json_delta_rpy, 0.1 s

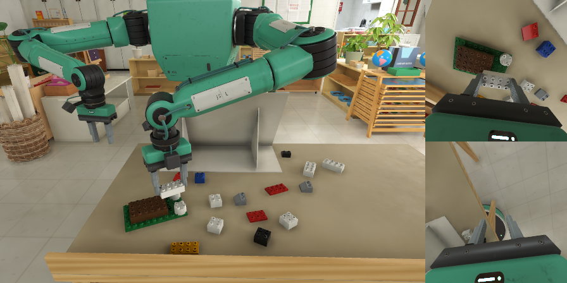R 451 -220 847, -1 0 -100, 4 -100 0, 46. L 604 92 820, 0 0 -100, -68 73 0, 62. Base. Camera 1081 336 1211, -86 -23 -45, -25 97 -1

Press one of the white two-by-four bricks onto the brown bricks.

{"left": {"position": {"x": 2.8, "y": -15.0, "z": -4.0}, "rotation": {"roll": 0.0, "pitch": 0.1, "yaw": -2.0}, "grip": 0.45}}
